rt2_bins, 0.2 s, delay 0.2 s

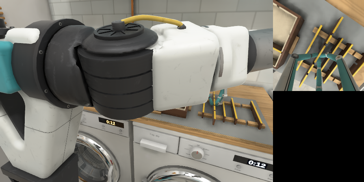R 588 -402 43, 0 0 -100, -3 -100 0, 0, tips 0 -7 198, 2 5 199, -4 5 198. Base. Camera -158 -302 427, 84 33 -43, 36 -93 -2

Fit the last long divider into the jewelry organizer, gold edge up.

0 131 159 143 127 128 88 139 128 128 128 128 128 128 128 128 128 128 128 128
